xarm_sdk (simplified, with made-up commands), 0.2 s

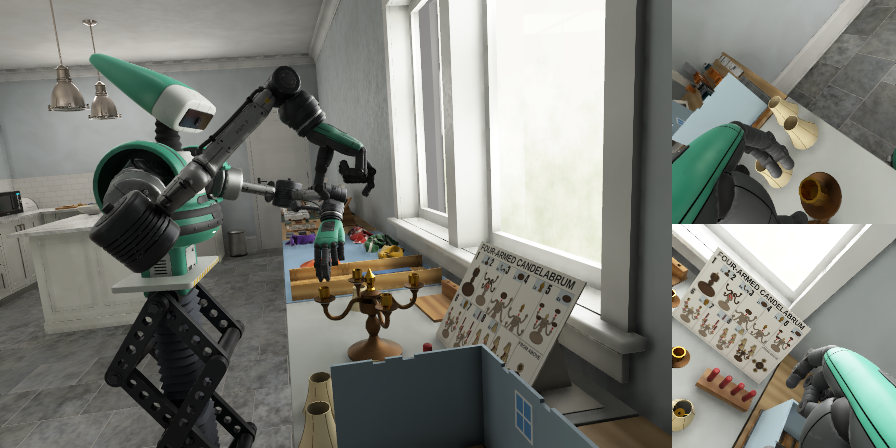R 436 -335 463, -1 0 -100, 98 18 -1, 40, tips 15 9 117, 15 85 118, 6 43 74, -10 40 66, -22 39 59. L 383 -49 240, 0 0 -100, 19 98 0, 42, tips 15 -18 124, 24 -75 126, 6 -75 125, -10 -40 66, -22 -40 59. Base. Camera 396 -1133 538, 2 99 -16, 100 -3 -8
right.set_servo_cartesian([435.6, -335.2, 463.1, -179.7, -0.2, 100.3])
right.set_gripper_position(358)
right.move_thumb(15.0, 8.6, 116.8)
right.move_index(15.2, 85.0, 117.8)
right.move_middle(6.4, 43.1, 73.8)
right.move_ring(-9.8, 39.9, 66.1)
right.move_little(-21.7, 39.0, 59.2)
left.set_servo_cartesian([382.9, -49.4, 239.6, -179.8, -0.1, 169.0])
left.set_gripper_position(368)
left.move_thumb(15.1, -18.4, 124.4)
left.move_index(23.9, -75.0, 125.6)
left.move_middle(6.0, -75.0, 125.1)
left.move_ring(-10.3, -40.3, 65.9)
left.move_little(-21.5, -39.5, 59.4)
base.move(0.0, 0.0, 0.0)

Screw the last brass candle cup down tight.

right.set_servo_cartesian([435.9, -335.1, 463.1, -179.7, -0.2, 100.3])
right.set_gripper_position(359)
right.move_thumb(14.9, 8.5, 116.8)
right.move_index(15.2, 84.5, 117.8)
right.move_middle(6.4, 43.6, 73.4)
right.move_ring(-9.8, 40.2, 65.9)
right.move_little(-21.4, 39.0, 58.9)
left.set_servo_cartesian([409.2, -44.8, 250.7, -179.9, -0.1, 175.1])
left.set_gripper_position(367)
left.move_thumb(15.2, -18.1, 124.4)
left.move_middle(5.9, -75.0, 125.0)
left.move_ring(-10.4, -40.5, 65.8)
left.move_little(-21.3, -39.5, 59.4)
